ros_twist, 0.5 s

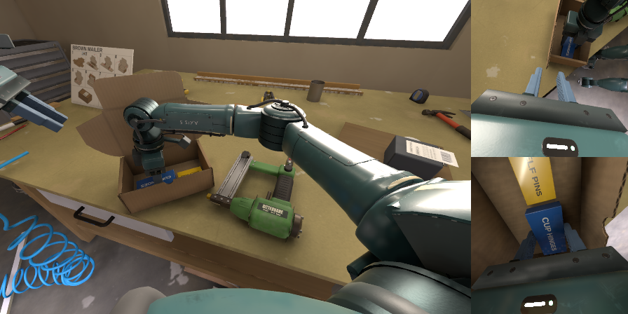R 528 9 29, 1 10 -99, -100 4 -1, 55. L 616 173 218, -2 -55 -84, -100 4 -1, 30. Base. Head -26 40. Camera 106 -37 422, 69 -33 -64, -43 -90 0

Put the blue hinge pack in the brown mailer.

right_twist: {linear: {x: 0.000, y: 0.002, z: -0.012}, angular: {x: -0.08, y: 0.01, z: 0.00}}
right_gripper: {position: 0.070}
left_twist: {linear: {x: 0.000, y: 0.000, z: 0.000}, angular: {x: 0.00, y: 0.00, z: 0.00}}
left_gripper: {position: 0.030}
cmd_vel: {linear: {x: 0.000, y: 0.000}, angular: {z: 0.000}}
head: {pan: 0.00, tilt: 0.00}
